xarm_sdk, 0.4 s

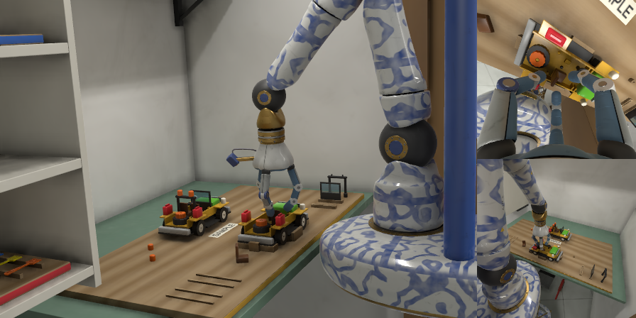R 354 9 94, 0 -3 -100, -1 -100 3, 39, tips 0 -28 147, 25 16 148, -22 12 146. Base. Camera -204 1212 471, 46 -86 -20, -89 -46 -6
arm.set_servo_cartesian([353.8, 8.6, 93.8, 178.3, 0.0, -0.6])
arm.set_gripper_position(233)
arm.move_thumb(0.0, -28.0, 147.2)
arm.move_index(24.9, 16.0, 147.7)
arm.move_middle(-21.5, 12.2, 146.4)
base.move(0.0, 0.0, 0.0)

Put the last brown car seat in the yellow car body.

arm.set_servo_cartesian([358.2, 55.0, 116.3, 178.9, -0.4, -19.6])
arm.set_gripper_position(204)
arm.move_thumb(0.0, -25.0, 146.2)
arm.move_index(21.9, 13.0, 146.7)
arm.move_middle(-21.4, 12.0, 146.4)
base.move(0.0, 0.1, 0.0)
